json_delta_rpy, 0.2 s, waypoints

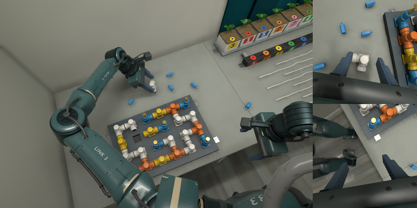R 295 18 165, -5 20 -98, 95 30 1, 80. L 510 394 66, 13 -50 -86, -97 -24 0, 56. Base. Camera 81 223 798, 41 15 -90, 23 -97 -6

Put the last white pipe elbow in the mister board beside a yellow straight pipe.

{"right": {"position": {"x": 0.1, "y": -1.1, "z": -0.6}, "rotation": {"roll": 0.2, "pitch": 0.1, "yaw": -0.9}}, "left": {"position": {"x": -0.1, "y": 0.9, "z": -4.2}, "rotation": {"roll": -0.1, "pitch": 0.0, "yaw": 0.1}, "grip": 0.17}, "base": {"forward": 0.1, "left": -0.2, "turn_left": 0.0}}
